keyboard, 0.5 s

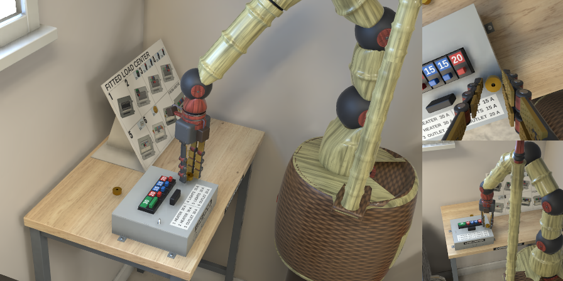R 21 880 1216, 0 100 0, 63 0 78, 33. Camera 975, 5 53 84, 100 -10 0

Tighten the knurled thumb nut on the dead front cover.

> x13
